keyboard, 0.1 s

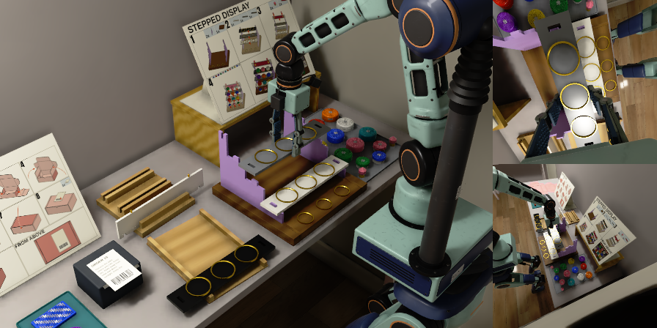R 97 1027 1435, -1 100 -2, 70 0 -71, 60. Base. Camera 1206, -1 61 79, 100 1 0

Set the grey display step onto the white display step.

> d4 f12 w2 x10
